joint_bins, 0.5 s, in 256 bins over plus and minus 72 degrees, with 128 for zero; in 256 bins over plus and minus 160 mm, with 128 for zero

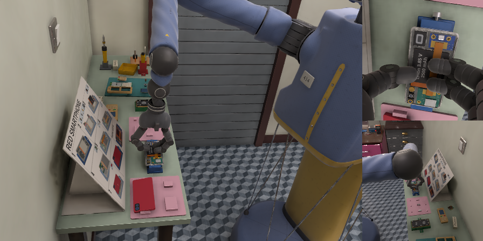R joints 110 35 -118 115 -69 4 -2, 707 -159 37, 8 -1 -100, -98 17 -8, 13, tips 0 -19 159, 15 17 161, -15 17 160. Torso joints 586. Camera 998 709 800, -35 -75 -56, -92 38 7

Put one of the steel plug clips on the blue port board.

132 137 127 132 125 130 123 40 128 126 128 128 130 126 128 129 127 129
